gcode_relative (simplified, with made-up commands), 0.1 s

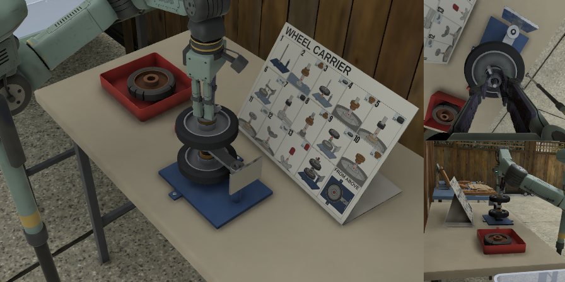R 391 -454 217, 0 0 -100, -99 -11 0, 23. Base. Camera -391 -926 915, 65 38 -66, 51 -86 0

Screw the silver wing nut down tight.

G91 G1 X0.0 Y0.0 Z0.0 A0.0 B0.0 C0.0 S0.0
